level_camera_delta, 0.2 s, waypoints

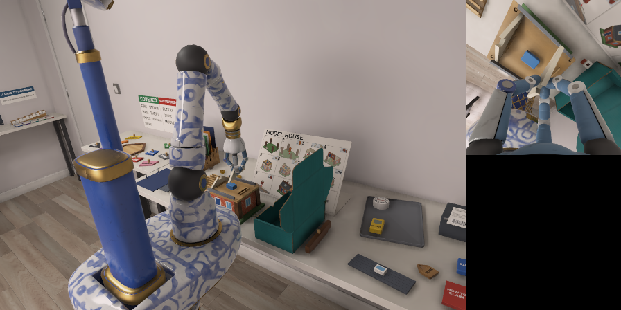R -42 556 1187, -1 100 5, 85 3 -53, 3, tips 0 -13 146, 6 6 144, -6 6 144. Base. Camera 1548, -4 38 92, 99 10 0

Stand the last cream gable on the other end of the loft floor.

R521533477500516500497t500516491i486490490m514490490 B500499500
